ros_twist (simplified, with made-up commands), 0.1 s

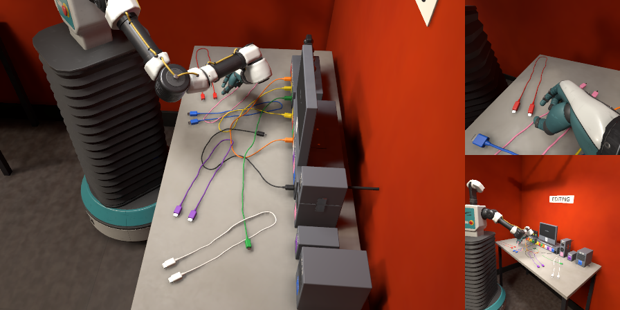R 312 -356 60, -46 33 -82, 58 81 0, 14, tips 15 26 124, 15 68 125, 7 44 74, -10 40 66, -21 39 60. Base. Camera -436 -1423 1089, 40 55 -73, 80 -60 0

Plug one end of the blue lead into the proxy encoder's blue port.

twist: {linear: {x: -0.042, y: -0.008, z: -0.002}, angular: {x: 0.01, y: -0.01, z: 0.30}}
gripper: {position: 0.014}
thumb: {thumb_x: 0.000, thumb_y: 0.000, thumb_z: 0.000}
index: {index_x: 0.000, index_y: 0.000, index_z: 0.000}
middle: {middle_x: 0.000, middle_y: 0.000, middle_z: 0.000}
ring: {ring_x: 0.000, ring_y: 0.000, ring_z: 0.000}
little: {little_x: 0.000, little_y: 0.000, little_z: 0.000}
cmd_vel: {linear: {x: 0.000, y: 0.000}, angular: {z: 0.00}}
